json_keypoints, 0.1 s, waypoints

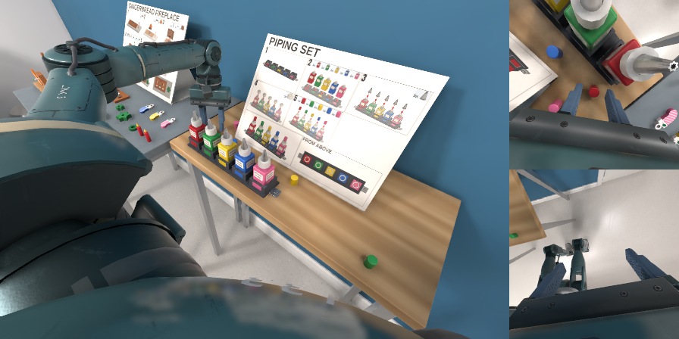R 287 -326 242, 0 0 -100, 0 -100 0, 110. L 438 539 30, -15 -10 -98, -56 83 0, 42. Base. Camera 90 54 432, 52 47 -72, 67 -75 0
{"right": {"points": [286.8, -326.0, 362.0, 287.2, -261.1, 242.0, 287.4, -391.1, 242.1]}, "left": {"points": [455.7, 550.7, 147.7, 420.5, 564.8, 29.7, 455.1, 513.2, 29.6]}, "base": [0.0, 0.0, 0.000]}

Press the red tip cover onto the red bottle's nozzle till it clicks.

{"right": {"points": [287.4, -326.3, 361.9, 287.4, -261.3, 241.9, 287.3, -391.3, 241.9]}, "left": {"points": [455.7, 551.1, 137.1, 420.6, 564.9, 19.1, 455.0, 513.1, 19.1]}, "base": [0.0, 0.1, 0.000]}
